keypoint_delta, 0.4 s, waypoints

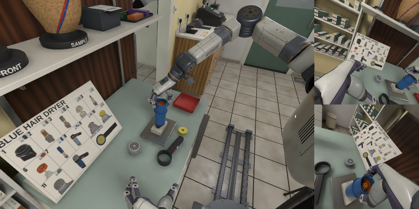R 34 501 600, 0 100 0, -96 0 -28, 50, tips 15 13 124, 24 77 125, 7 78 126, -10 43 56, -22 42 51. L 4 455 202, 10 49 86, 99 0 -11, 96, tips 15 12 123, 21 -106 124, 4 -106 125, -13 -107 122, -28 -104 102. Base. Camera 688, 2 64 77, 100 -3 0

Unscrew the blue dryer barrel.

R499500501471500520529500481t505549482i497475494m499474490r500500500l500500500 L500500500 B500500500
